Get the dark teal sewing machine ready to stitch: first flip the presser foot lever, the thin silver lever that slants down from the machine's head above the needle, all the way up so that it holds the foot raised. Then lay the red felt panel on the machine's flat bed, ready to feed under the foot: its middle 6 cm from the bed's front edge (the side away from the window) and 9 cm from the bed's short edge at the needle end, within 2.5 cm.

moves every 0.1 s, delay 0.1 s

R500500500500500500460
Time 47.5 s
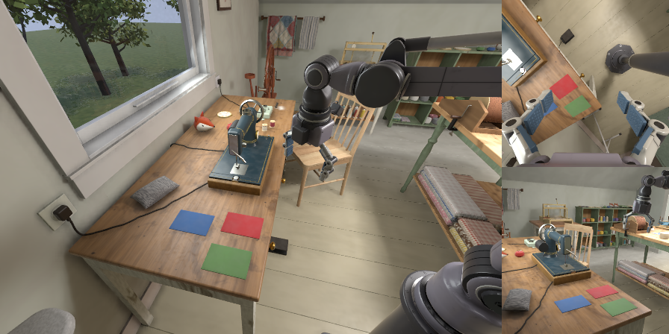C537 R533580358505599513562507422106

R498502504500502502460
R495505511499504504460
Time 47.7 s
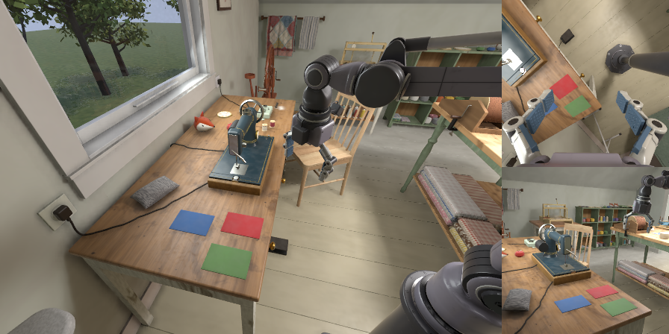C537 R533580358504599513562507422097

R491509519498507506460
R488512526498510509465
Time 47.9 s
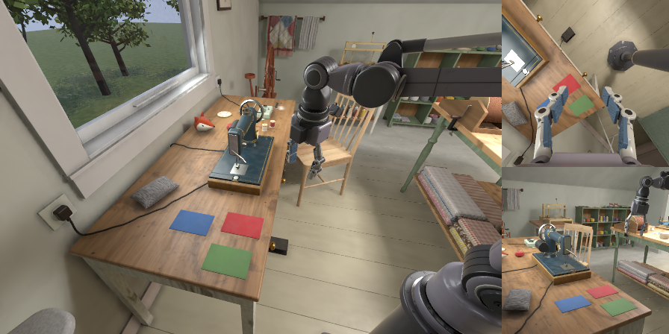C537 R531583363500599511557509418050

R486513530497512511500
R484514532497513512500
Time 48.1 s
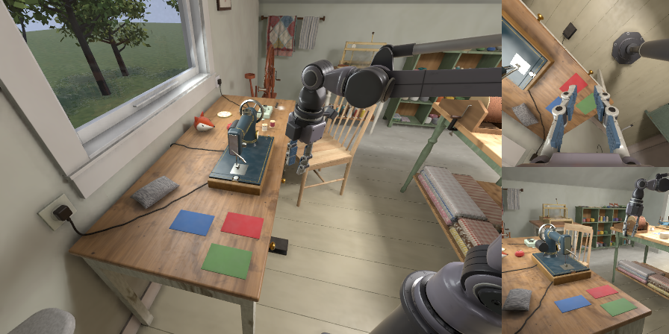C537 R528585369493599509549511413030

R484515534497513512500
R484515534497513512500
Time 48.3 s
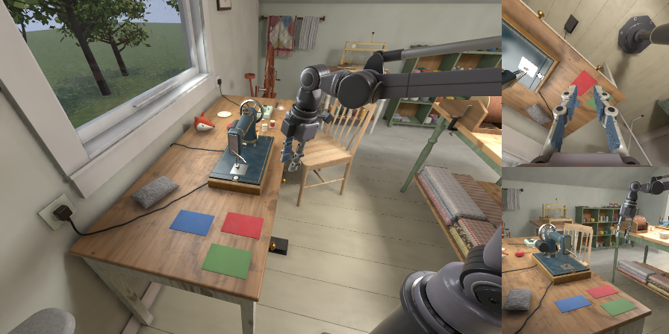C537 R525588375487599508541513410030

R484515534497513512500
R484515534498513512500
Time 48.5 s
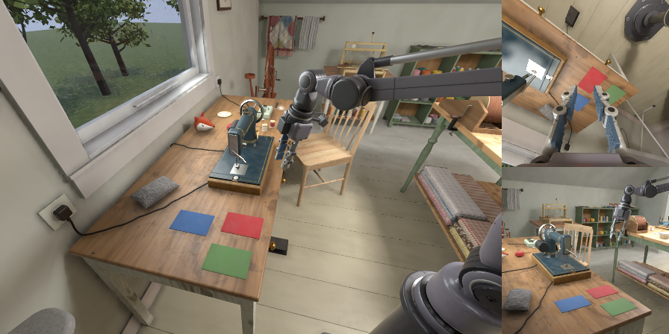C537 R520592384477597507528514405030

R484515534498513512500
R484514534497513512500
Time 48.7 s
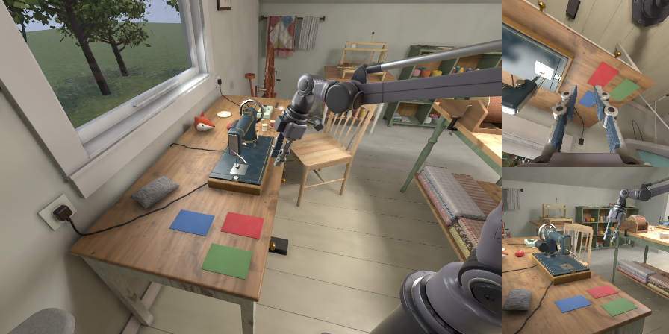C537 R518595390471595508520514403030

R484514534497513512500
R484515533497513512500
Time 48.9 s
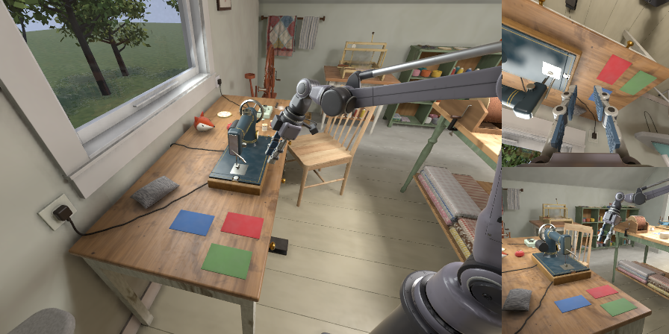C537 R513598399461592509507512401030

R484514532497514512500
R486513530498514512500
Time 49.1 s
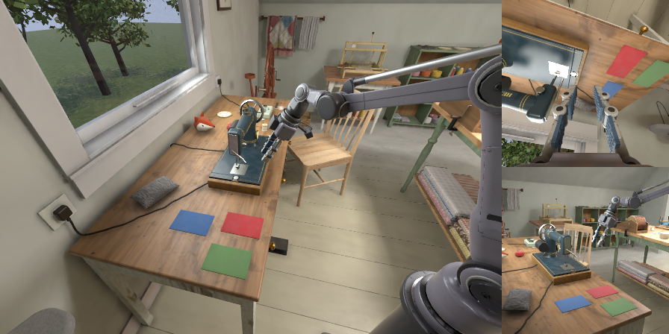C537 R510601404456589510498510401030

R488512525498513512500
R489510520497512511500
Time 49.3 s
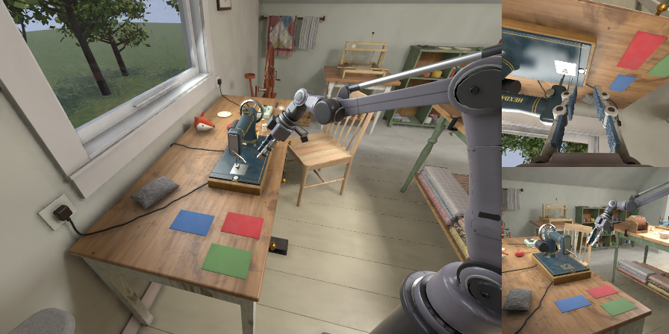C537 R507604412448584514484507401030

R487512519498510509500
R484518520499507506500
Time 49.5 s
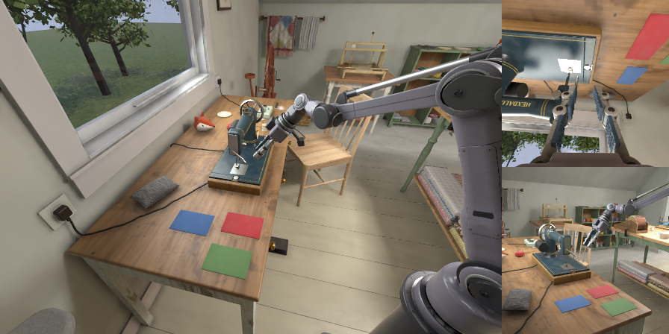C537 R505606415444581516478504403030

R483519517499505504500
R484518512499504503500
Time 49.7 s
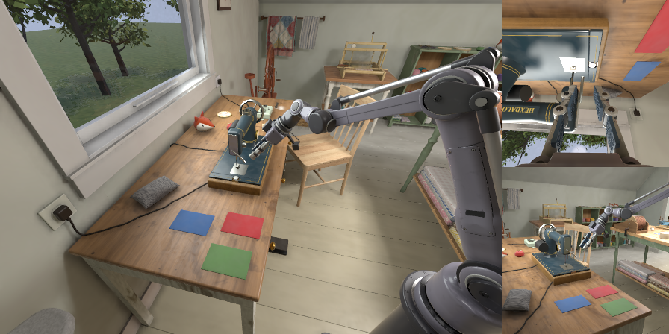C537 R501610419441579518473502404030

R488514507500503503500
R492510504500502502500
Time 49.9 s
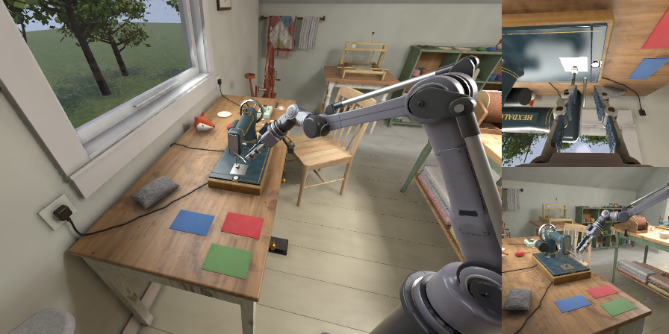C537 R498615422440577520470501405030

R496505502
R498502500500501501500
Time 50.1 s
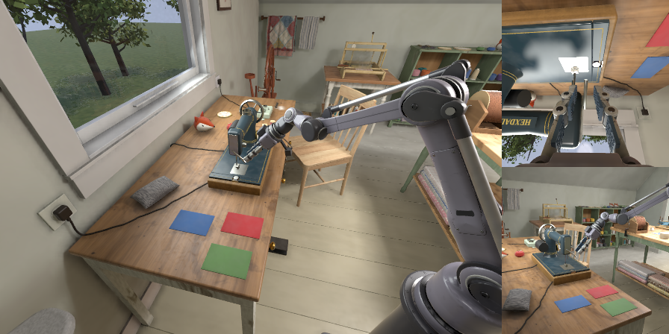C537 R496616422439577520469500405030

hold
hold
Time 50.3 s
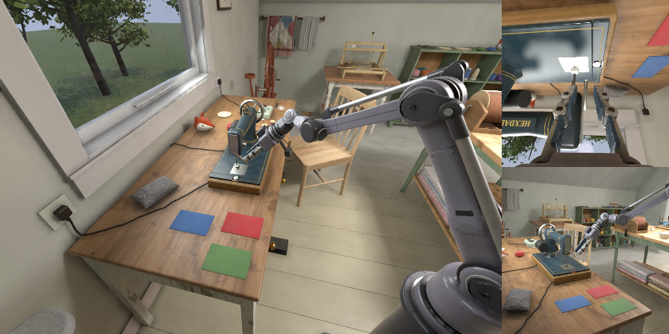C537 R496616422439576521468500405030

R500501500
R496507501
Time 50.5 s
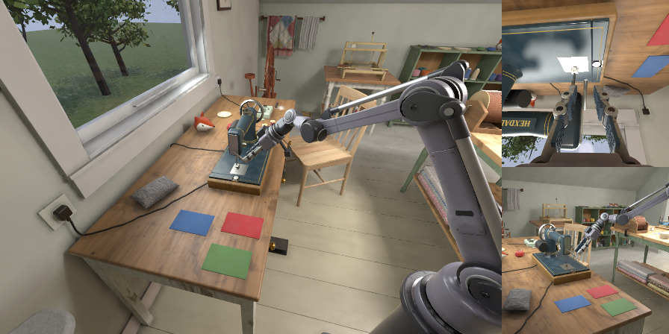C537 R496616422439576521468500405030

R491513503
R489514503
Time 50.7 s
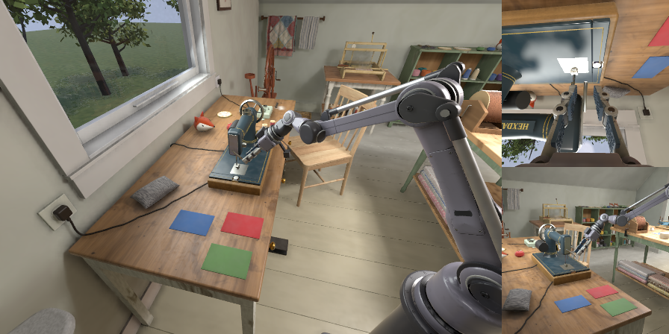C537 R495618422439576520468500405030

R491512502
R495508501
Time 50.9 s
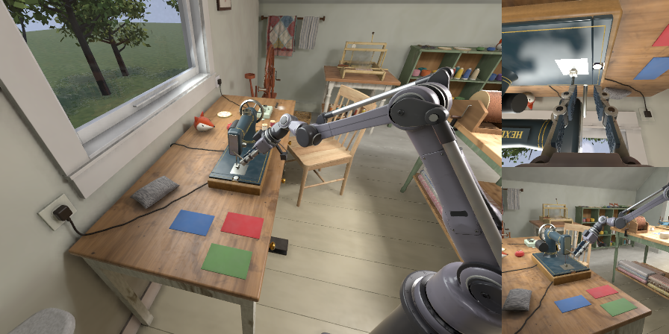C537 R493621423439576520468500405030

hold
hold
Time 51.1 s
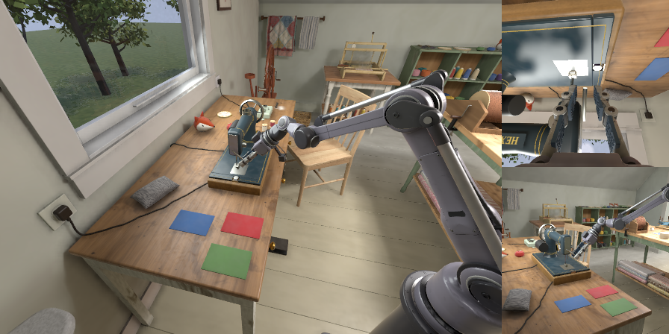C537 R492623423439576520468500405030

R501500500500500500470
hold
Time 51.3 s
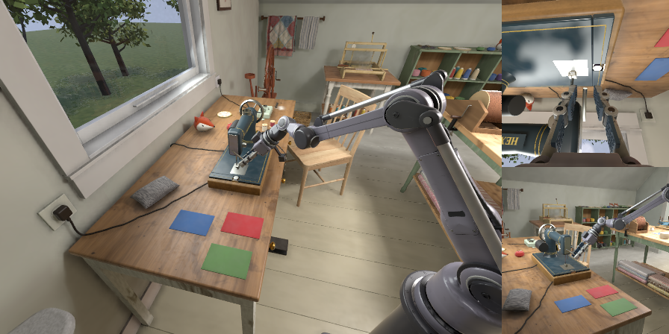C537 R492623423439576520468500405030

hold
hold
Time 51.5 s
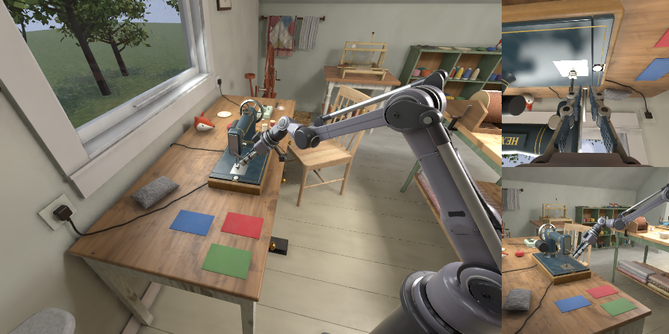C537 R492623423439576521468500405008

hold
hold
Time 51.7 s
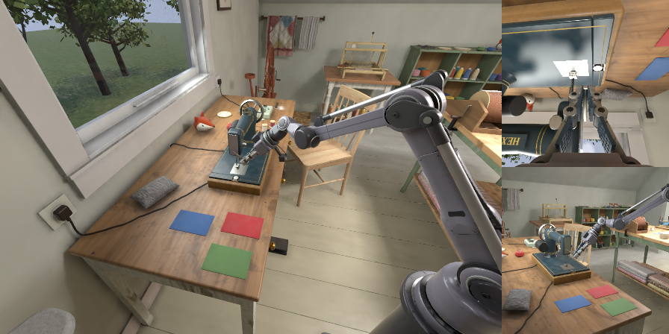C537 R492623423439576521468499405007

R500499499500499499500
R502495499500498497500
R504490498499498494500
